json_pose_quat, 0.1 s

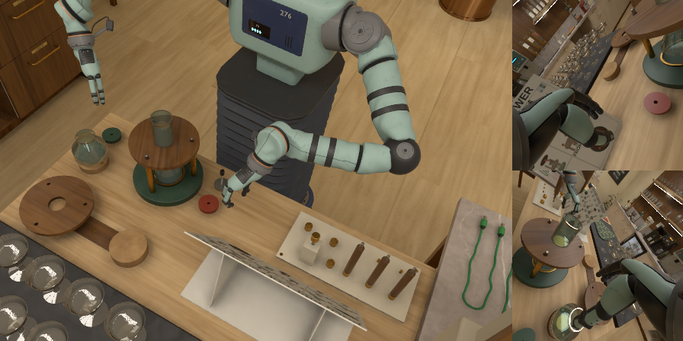R 421 -325 277, 0 1 -100, 66 75 0, 75, tips 13 -4 104, 18 83 106, 3 83 105. L 432 124 154, -1 0 -100, -92 38 1, 32, tips 12 -17 104, 17 -61 106, 3 -62 105. Base. Camera 1005 438 1115, -56 -26 -79, -51 85 8
{"right": {"position": [0.421, -0.325, 0.277], "rotation": [0.003, -0.352, -0.936, -0.003], "gripper": 0.075, "thumb": [0.013, -0.004, 0.104], "index": [0.018, 0.083, 0.106], "middle": [0.003, 0.083, 0.105]}, "left": {"position": [0.432, 0.124, 0.154], "rotation": [0.002, 0.556, -0.831, -0.002], "gripper": 0.032, "thumb": [0.012, -0.017, 0.104], "index": [0.017, -0.061, 0.106], "middle": [0.003, -0.062, 0.105]}, "base": [0.000, 0.000, 0.000]}

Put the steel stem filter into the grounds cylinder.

{"right": {"position": [0.427, -0.374, 0.263], "rotation": [-0.001, -0.413, -0.911, -0.003]}, "left": {"position": [0.403, 0.082, 0.142], "rotation": [0.000, 0.545, -0.838, 0.001], "thumb": [0.012, -0.017, 0.105], "index": [0.017, -0.062, 0.106], "middle": [0.004, -0.061, 0.106]}}
